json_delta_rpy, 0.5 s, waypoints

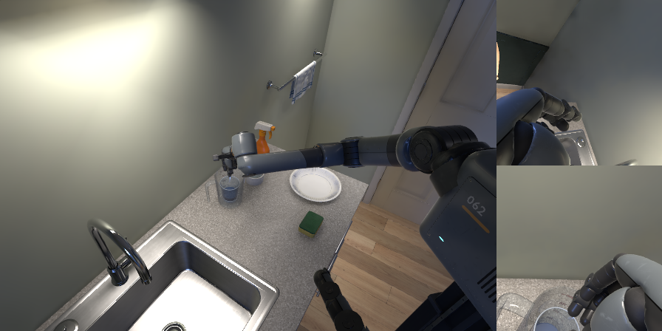R 487 -615 190, 6 0 -100, 10 -100 1, 14, tips 17 32 123, 25 62 124, 6 62 124, -14 62 121. L 524 79 619, 33 -88 -35, -82 -45 36, 96, tips 17 13 122, 29 -106 124, 6 -107 125, -18 -107 121. Camera 583 168 910, -16 -73 -66, -98 19 3

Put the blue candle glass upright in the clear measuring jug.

{"right": {"position": {"x": -12.8, "y": 11.2, "z": 13.1}, "rotation": {"roll": -2.6, "pitch": -3.0, "yaw": 0.1}, "grip": 0.41, "thumb": {"thumb_x": 0.0, "thumb_y": -15.5, "thumb_z": 0.0}, "index": {"index_x": 1.1, "index_y": 14.6, "index_z": 0.0}, "middle": {"middle_x": 0.0, "middle_y": 15.7, "middle_z": 0.0}, "ring": {"ring_x": -1.1, "ring_y": 11.6, "ring_z": 0.0}}, "left": {"position": {"x": -0.3, "y": 0.1, "z": 0.1}}}
